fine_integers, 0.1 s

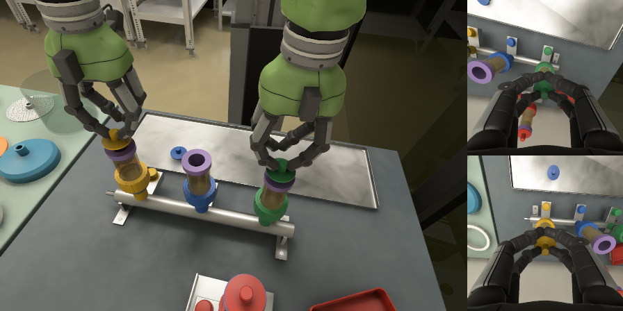R 592 -290 246, 1 0 -100, 6 100 0, 0, tips 19 -8 146, 18 5 146, -18 13 146, -18 -13 146. L 635 -35 245, 1 1 -100, -4 100 1, 0, tips 19 5 146, 18 -8 146, -18 -14 146, -18 12 147. Base. Camera 879 -109 518, -65 1 -76, -4 100 4
59224,-28978,24562,949,31347,-56,0,1884,-790,14612,1842,500,14615,-1842,1306,14610,-1842,-1296,14624,63480,-3527,24491,-672,31347,118,0,1890,456,14604,1842,-831,14597,-1842,-1378,14633,-1842,1222,14677,0,0,0

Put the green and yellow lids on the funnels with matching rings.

59233,-28923,23548,949,31356,-60,0,1885,-549,14506,1842,64,14447,-1842,836,14437,-1842,-733,14435,63519,-3499,23492,-672,31351,103,0,1891,131,14492,1842,-529,14496,-1842,-805,14449,-1842,703,14417,6,-17,-2
